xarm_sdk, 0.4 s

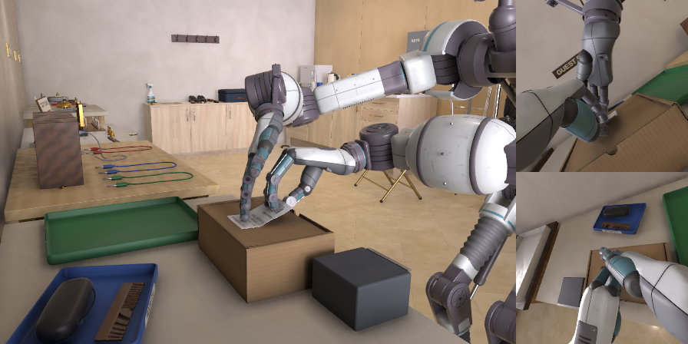R 777 24 176, -36 76 -54, 84 2 -54, 35, tips 72 128 92, 37 177 120, 12 189 126. L 815 4 128, 62 -5 -79, -78 13 -62, 3, tips 22 -46 154, 30 -70 154, 5 -68 155. Base. Camera 1246 721 387, -46 -86 -23, -88 47 0
right.set_servo_cartesian([777.3, 24.3, 175.7, -135.2, -40.1, 58.4])
right.set_gripper_position(247)
right.move_thumb(71.9, 127.9, 91.8)
right.move_index(37.3, 177.2, 119.5)
right.move_middle(12.4, 188.6, 126.5)
left.set_servo_cartesian([815.4, 3.9, 127.6, -141.9, 2.4, -97.9])
left.set_gripper_position(22)
left.move_thumb(21.6, -45.8, 153.7)
left.move_index(29.8, -70.4, 154.0)
left.move_middle(5.3, -68.1, 155.0)
base.move(0.0, 0.0, 0.0)

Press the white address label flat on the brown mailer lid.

right.set_servo_cartesian([777.8, 23.0, 166.7, -130.6, -38.2, 55.5])
right.set_gripper_position(253)
right.move_index(37.2, 177.2, 119.4)
right.move_middle(-9.0, 191.3, 122.4)
left.set_servo_cartesian([804.2, 4.6, 127.4, -142.1, 2.4, -97.9])
left.set_gripper_position(133)
left.move_thumb(20.6, -36.2, 152.7)
left.move_index(29.8, -75.4, 155.0)
left.move_middle(5.5, -75.6, 154.7)
